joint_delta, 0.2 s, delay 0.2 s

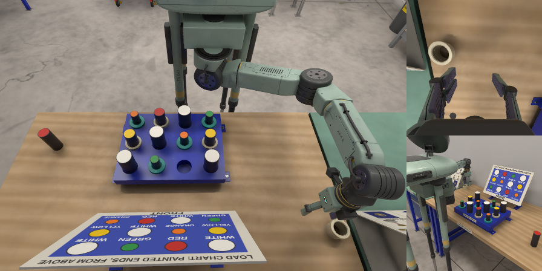R joints -70 100 80 76 -98 -102 -8, 729 310 100, -1 -1 -100, 2 -100 1, 75. Torso joints 619. Base. Camera 890 -62 770, -54 4 -84, 2 100 3

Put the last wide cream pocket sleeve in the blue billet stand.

R574492535275542518668500
